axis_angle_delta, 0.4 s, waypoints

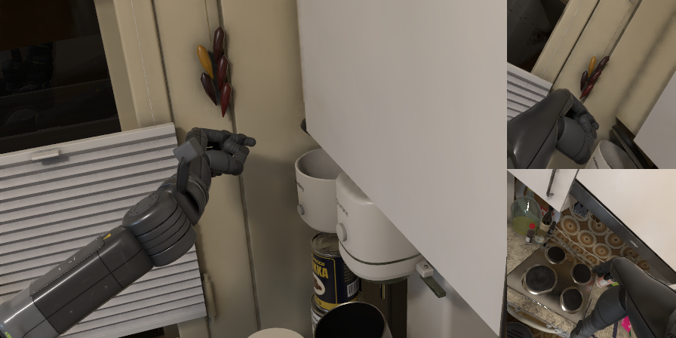R 299 13 1489, 0 0 -100, 100 0 0, 96, tips 15 -12 123, 21 106 124, 4 106 125, -13 107 122, -28 104 102. L 459 783 1403, 91 37 -19, 29 -88 -37, 0, tips 22 -44 80, 17 -47 124, 6 -43 74, -10 -40 66, -22 -38 60. Camera 299 -24 1759, 18 88 -44, 96 -25 -10

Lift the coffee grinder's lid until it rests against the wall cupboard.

right position: 0.2 -0.1 0.0; rotation: 0.62 0.46 -0.64 0.1
left position: -1.2 -0.8 0.0; rotation: 0.10 0.66 -0.75 0.2; thumb: 0.0 -0.1 0.0; index: 0.0 0.2 -0.1; middle: 0.0 0.0 0.0; ring: 0.0 0.0 0.0; little: 0.0 0.0 0.0
